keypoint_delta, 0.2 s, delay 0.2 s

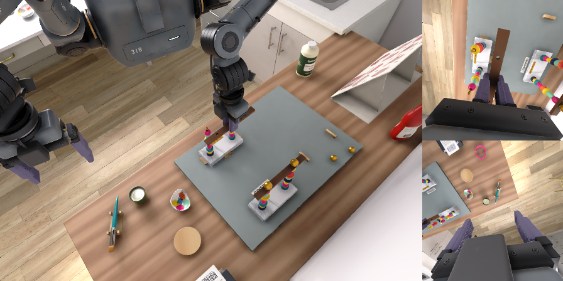R -318 462 251, 0 100 0, -91 0 -42, 94. L 19 680 489, 0 100 0, 64 0 -77, 18. Base. Camera 894, -5 84 54, 100 6 0

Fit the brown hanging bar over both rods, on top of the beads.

R500500500 L497500504489500514511500487
